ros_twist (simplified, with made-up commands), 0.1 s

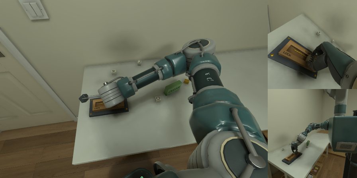R 470 -118 48, 1 -2 -100, 93 -35 2, 14, tips 16 25 124, 15 63 126, 7 45 63, -10 43 56, -22 42 51. Base. Head -29 52. Camera 119 -40 577, 54 -30 -79, -49 -87 0

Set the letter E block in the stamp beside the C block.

twist: {linear: {x: 0.001, y: -0.002, z: -0.006}, angular: {x: 0.00, y: 0.00, z: 0.00}}
gripper: {position: 0.000}
thumb: {thumb_x: -0.005, thumb_y: -0.055, thumb_z: 0.010}
index: {index_x: -0.006, index_y: 0.055, index_z: 0.015}
middle: {middle_x: 0.000, middle_y: 0.000, middle_z: 0.000}
ring: {ring_x: 0.000, ring_y: 0.000, ring_z: 0.000}
little: {little_x: 0.000, little_y: 0.000, little_z: 0.000}
cmd_vel: {linear: {x: 0.000, y: 0.000}, angular: {z: 0.00}}
head: {pan: 0.00, tilt: 0.00}
